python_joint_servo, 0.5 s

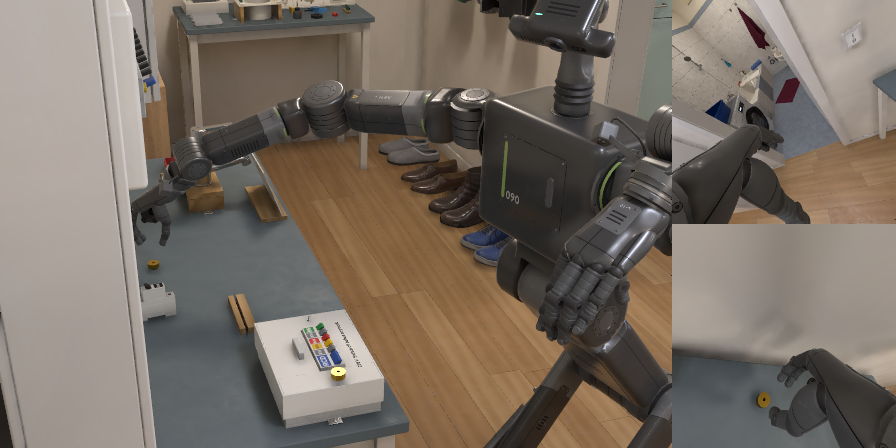R joints 81 62 -101 47 75 -42 43, 544 -663 73, 0 1 -100, 71 -71 -1, 36, tips 15 22 124, 23 73 125, 6 72 125, -10 40 66, -21 39 60. L joints 95 74 -45 97 83 -104 19, 410 443 447, 0 0 -100, -100 0 0, 96, tips 15 12 123, 21 -106 124, 4 -106 125, -13 -107 122, -28 -104 102. Torso joints 315. Base. Camera 1104 1034 991, -47 -76 -45, -86 52 1
right.servo_j([1.411, 1.075, -1.757, 0.815, 1.308, -0.729, 0.758])
right.gripper.move(0.036)
right.move_thumb(0.015, 0.022, 0.124)
right.move_index(0.023, 0.073, 0.125)
right.move_middle(0.006, 0.072, 0.125)
right.move_ring(-0.010, 0.040, 0.066)
right.move_little(-0.021, 0.039, 0.060)
left.servo_j([1.661, 1.299, -0.785, 1.699, 1.451, -1.810, 0.329])
left.gripper.move(0.096)
left.move_thumb(0.015, 0.012, 0.123)
left.move_index(0.021, -0.106, 0.124)
left.move_middle(0.004, -0.106, 0.125)
left.move_ring(-0.013, -0.107, 0.122)
left.move_little(-0.028, -0.104, 0.102)
torso.move(0.315)
base.move(0.000, 0.000, 0.000)

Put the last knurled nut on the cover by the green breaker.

right.servo_j([1.379, 1.058, -1.757, 0.793, 1.303, -0.700, 0.770])
right.move_middle(0.007, 0.073, 0.125)
